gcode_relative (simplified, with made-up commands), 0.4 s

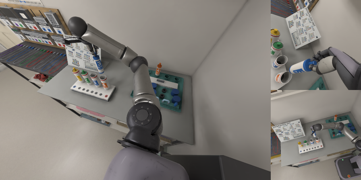R 479 -474 344, -1 1 -100, 45 -89 -1, 8, tips 13 29 104, 20 48 105, 5 51 105, -8 36 48. Base. Head -71 54. Camera 74 -72 671, 19 -55 -82, -95 -32 0

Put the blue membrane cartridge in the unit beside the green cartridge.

G91 G1 X47.7 Y22.5 Z-9.6 A-0.1 B0.1 C2.3 S0.0
